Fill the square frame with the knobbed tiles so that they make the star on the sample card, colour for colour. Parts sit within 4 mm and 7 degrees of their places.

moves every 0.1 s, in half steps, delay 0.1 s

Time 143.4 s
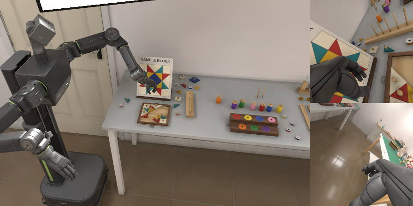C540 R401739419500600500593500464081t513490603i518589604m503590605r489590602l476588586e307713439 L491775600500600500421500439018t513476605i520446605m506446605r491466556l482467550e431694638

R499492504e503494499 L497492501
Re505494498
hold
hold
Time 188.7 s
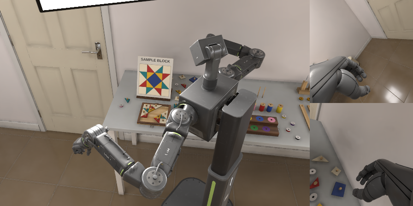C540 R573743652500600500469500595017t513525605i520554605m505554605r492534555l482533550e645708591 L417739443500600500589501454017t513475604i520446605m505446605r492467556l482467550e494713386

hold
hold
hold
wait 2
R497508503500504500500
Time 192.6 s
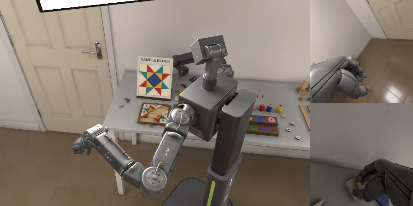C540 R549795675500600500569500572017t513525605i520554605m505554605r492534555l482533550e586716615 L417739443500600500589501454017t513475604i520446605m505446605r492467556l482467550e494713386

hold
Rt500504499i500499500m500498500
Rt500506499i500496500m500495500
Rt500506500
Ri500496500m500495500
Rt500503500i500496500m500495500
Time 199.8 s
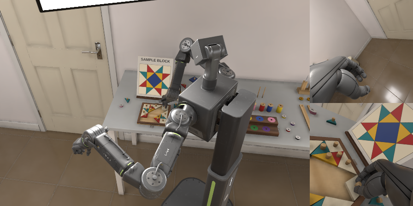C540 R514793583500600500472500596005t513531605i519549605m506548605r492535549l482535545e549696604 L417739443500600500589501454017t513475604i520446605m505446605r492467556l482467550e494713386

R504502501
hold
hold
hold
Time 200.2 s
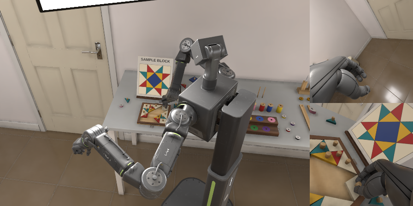C540 R514793583500600500472500596005t513531605i519549605m506548605r492535549l482535545e550696604 L417739443500600500589500454017t513475604i520446605m505446605r492467556l482467550e494713386

Rt500505498i500497499
Rt500502500i500499500m500499500
Rt500499500i500501500m500501500
Rt500499500i500502500m500502500
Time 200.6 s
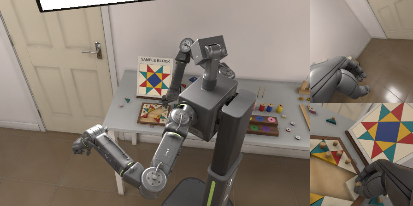C540 R514793583500600500472500596006t513530605i520550605m506548605r492535549l482535545e550696604 L417739443500600500589500454017t513475604i520446605m505446605r492467556l482467550e494713386

Rt500498500i500502500m500502500
Rt500497500i500503500m500503500
Rt500496500i499504500m500504500
Rt500496500i500502500m500504500r500500502l500500501
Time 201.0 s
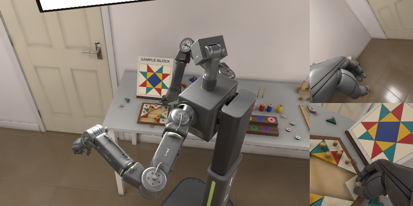C540 R514793583500600500472500596011t513528605i520553605m506551605r492535549l482535545e550696604 L417739443500600500589500454017t513475604i520446605m505446605r492467556l482467550e494713386

Rr500500503l500499503
hold
R503498499l500500502
R503490499r500500502l500500501
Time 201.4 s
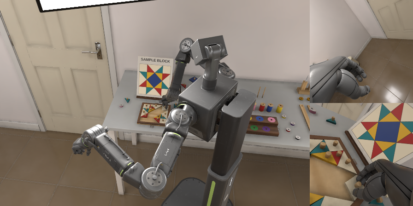C540 R514793583500600500472500596017t513525605i520554605m506554605r492535552l482534547e549696604 L417739443500600500589500454017t513475604i520446605m505446605r492467556l482467550e494713386

R503480499l500500501
R502464501l500500501
R497450503502498501500r500499502l501499502
R480446510502490501500
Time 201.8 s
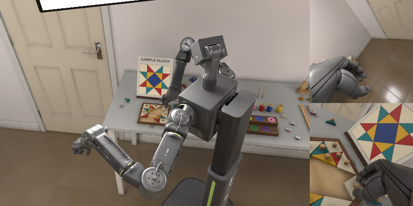C540 R514790583500600500472500596017t513525605i520554605m506554605r492535554l482534549e551692605 L417739443500600500589500454017t513475604i520446605m505446605r492467556l482467550e494713386

R461450517500480500500
R439462524500468500500
R420474531500458500500e514482502
R408484535500452500500e517508512
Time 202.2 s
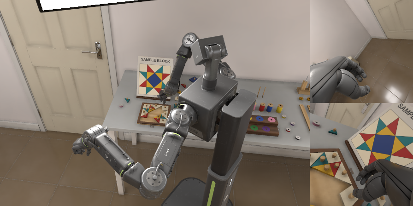C540 R507782586500600500461500592017t513524605i520554605m506554605r492534555l482533550e553686604 L417739443500600500589501454017t513475604i520446605m505446605r492467556l482467550e494713386

R403490538499450502500e523530520
R403494540499450502500e522544522
R403498540499450502500e518552521
R403498540499448502500e511556516
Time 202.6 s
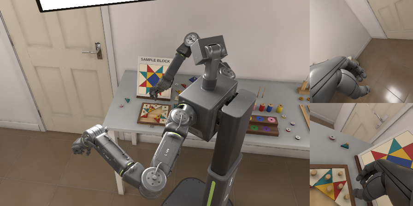C540 R491781592501600500438501578017t513524605i520554605m506554605r492534555l482533550e556692607 L417739443500600500589500454017t513475604i520446605m505446605r492467556l482467550e494713386

R403498540501448503500e499552508
R403500540501448503500e487542500
R403500540499450502500e473538491
R401500539499450502500e461532483
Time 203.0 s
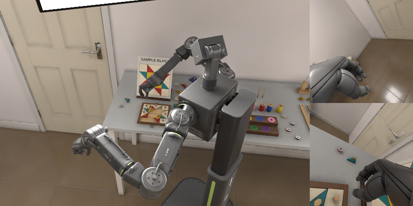C540 R475781598502600500418501557017t513524605i520554605m506554605r492534555l482533550e554699607 L417739443500600500589501454017t513475604i520446605m505446605r492467556l482467550e494713386

R401502537499450504500e453532476
R403502538501450504500
R410506536501454504500
R425510530501462504500
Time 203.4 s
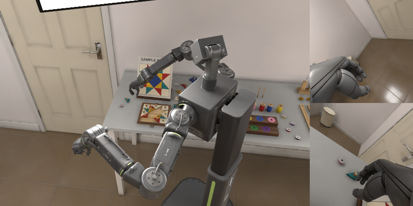C540 R459782604502600500405502532017t513524605i520554605m506554605r492534555l482533550e546704603 L417739443500600500589501454017t513475604i520446605m505446605r492467556l482467550e494713386

R442518523501470504500
R463524515
R480524508499490504500
R495518503499496502500
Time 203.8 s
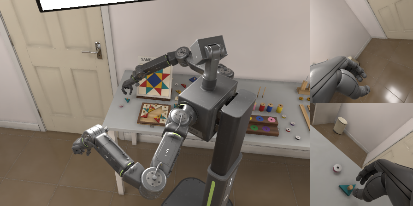C540 R450784608501600500401501517017t513524605i520554605m506554605r492534555l482533550e541712599 L417739443500600500589501454017t513475604i520446605m505446605r492467556l482467550e494713386

R500508500
hold
hold
hold
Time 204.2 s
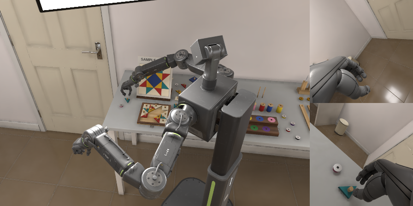C540 R449786608500600500401500516017t513524605i520554605m506554605r492534555l482533550e541713599 L417739443500600500589501454017t513475604i520446605m505446605r492467556l482467550e494713386

R504510501
R504524501
R504538501
R504546501
R503542499
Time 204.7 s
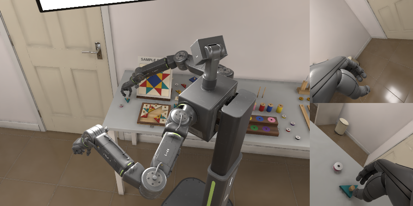C540 R449790608500600500401500516017t513524605i520554605m506554605r492534555l482533550e540717598 L417739443500600500589501454017t513475604i520446605m505446605r492467556l482467550e494713386

R503532499
hold
R504508499
hold
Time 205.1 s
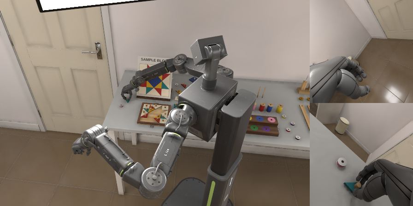C540 R449795608500600500401500516017t513524605i520554605m506554605r492534555l482533550e539720596 L417739443500600500589500454017t513475604i520446605m505446605r492467556l482467550e494713386

hold
hold
Rt500504500i500497500m500497500
Rt500506500i500495500m500495500
Rt500506500i500495500m500495500
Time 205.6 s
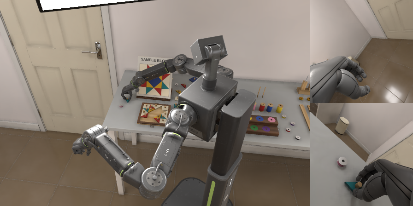C540 R449796608500600500401500516014t513526605i520553606m506553605r492534555l482533550e539720596 L417739443500600500589500454017t513475604i520446605m505446605r492467556l482467550e494713386

Rt500506500i500494500m500495500
Rt500506500i500494500m500494500
Rt500503499i500498499m500499499
Rt501508497i499497498m499497498r500500499l500500499
